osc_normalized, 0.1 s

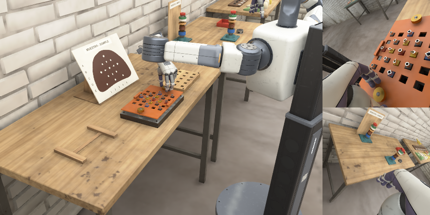R 398 -341 328, 0 0 -100, 88 -48 0, 96, tips 15 -12 123, 21 106 124, 4 106 125, -13 107 122, -28 104 102. L 464 264 62, 0 0 -100, 98 -20 0, 44, tips 16 -17 124, 24 -76 126, 6 -76 125, -10 -42 61, -22 -40 56. Base. Camera -548 1207 726, 64 -59 -49, -67 -74 0

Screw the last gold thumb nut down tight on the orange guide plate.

[0.000, 0.000, 0.000, 0.000, 0.000, 0.000, -1.00, 0.000, 0.000, 0.000, 0.000, 0.000, 0.000, 0.000, 0.000, 0.000, 0.000, 0.000, 0.000, 0.000, 0.000, 0.000, 0.000, 0.002, 0.053, 0.000, 0.000, 0.000, 0.11, 0.000, 0.000, 0.000, 0.000, 0.000, 0.000, -0.002, 0.006, 0.000, 0.000, 0.000, 0.000, -0.003, 0.001, 0.011, 0.000, 0.000, 0.000]
